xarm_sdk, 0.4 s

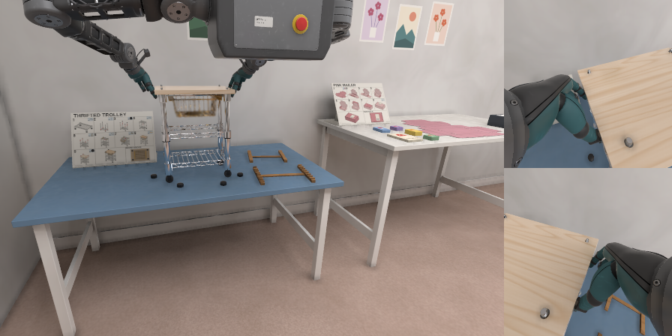R 507 -19 399, 4 41 -91, 100 -1 3, 54, tips 19 -1 125, 17 94 126, 6 43 74, -10 40 66. L 509 332 397, 3 -43 -90, -100 1 -4, 54, tips 19 0 124, 17 -94 125, 6 -44 74, -10 -40 66. Base. Camera -856 325 529, 89 -30 -34, -31 -95 2
right.set_servo_cartesian([506.8, -19.1, 398.5, 177.9, -23.9, 90.2])
right.set_gripper_position(481)
right.move_thumb(18.9, -0.6, 124.5)
right.move_index(16.8, 94.2, 125.5)
right.move_middle(6.3, 43.3, 74.3)
right.move_ring(-9.8, 40.1, 66.2)
left.set_servo_cartesian([508.5, 331.8, 397.0, -177.6, -25.5, -91.5])
left.set_gripper_position(475)
left.move_thumb(18.6, -0.3, 124.5)
left.move_index(17.3, -94.2, 125.2)
left.move_middle(6.2, -43.5, 74.4)
left.move_ring(-9.8, -39.8, 65.6)
base.move(0.0, 0.0, 0.0)

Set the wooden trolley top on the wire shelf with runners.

right.set_servo_cartesian([505.2, -33.5, 426.4, 178.0, -24.2, 90.5])
right.set_gripper_position(447)
right.move_thumb(29.7, 2.4, 124.5)
right.move_index(17.1, 93.7, 126.1)
right.move_middle(6.3, 42.7, 73.6)
right.move_ring(-9.8, 40.1, 66.3)
left.set_servo_cartesian([508.8, 346.4, 422.1, -177.8, -25.6, -91.7])
left.set_gripper_position(447)
left.move_thumb(27.8, -2.3, 124.5)
left.move_index(18.8, -92.7, 126.2)
left.move_middle(6.2, -43.5, 74.5)
left.move_ring(-9.9, -39.8, 65.7)
base.move(0.0, -0.2, 0.0)
